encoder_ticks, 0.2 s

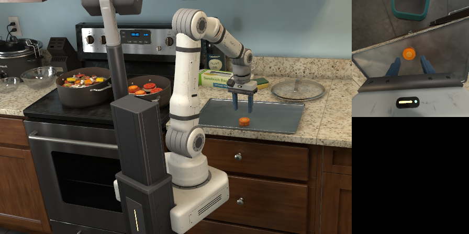R joints -5 6 124 1 50 -7, 443 36 76, -1 1 -100, -20 98 1, 55. Torso joints 461. Base. Camera -996 -1084 923, 62 66 -43, 69 -71 -10
1989,2118,3462,2055,2617,1969,55,461,0,0,2048

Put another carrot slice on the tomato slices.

1992,2136,3477,2049,2582,1968,55,461,0,0,2048
